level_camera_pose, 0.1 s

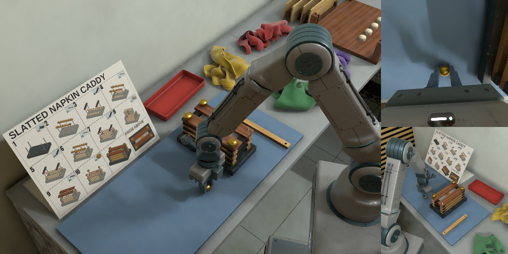R 46 1061 748, -1 100 -1, 63 1 78, 24. Base. Camera 1091, 0 73 68, 100 0 0
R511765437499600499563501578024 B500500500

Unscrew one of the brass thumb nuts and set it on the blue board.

R512765437499600499563501578042
